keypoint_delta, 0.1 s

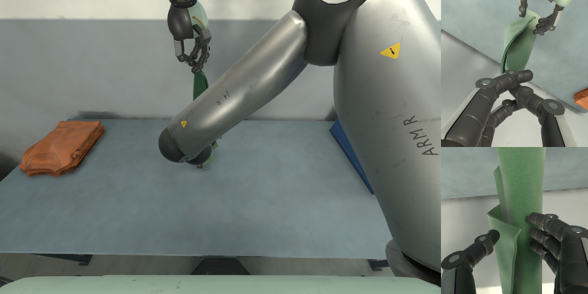R -60 413 438, 0 56 83, -100 -1 0, 42, tips 0 -30 145, 23 28 146, 0 29 146, -23 29 146. L -75 176 486, 1 95 31, -89 15 -44, 0, tips 0 1 142, 23 14 139, 0 -13 150, -23 12 139. Base. Head 0 48. Camera 679, 0 75 67, 100 0 0

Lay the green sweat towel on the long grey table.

R504500503503500501494500500t500499500i500501500m500500500r500500500 L500500500501500500501499500t500479485i500500500m500525489r500500500 B500500500 E500499
